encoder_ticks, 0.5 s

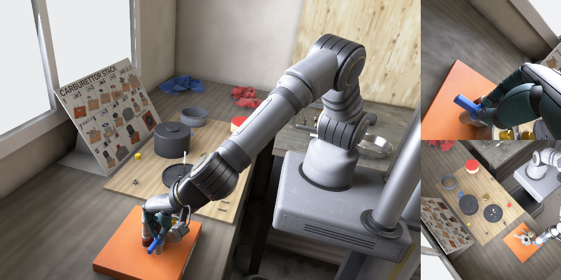R joints -65 37 -9 91 -42 48 101, 401 369 945, 0 1 -100, 97 -25 0, 0, tips 13 31 105, 14 46 105, 5 37 63. Torso joints 585. Base. Camera 209 779 1430, 21 -84 -49, -95 -29 9
1304,2467,1942,3088,1575,2593,3192,0,13,31,105,14,46,105,5,37,63,585,0,0,2048

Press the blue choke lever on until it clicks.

1301,2486,1941,3085,1572,2588,3200,0,13,31,105,14,48,106,5,37,63,584,0,0,2048
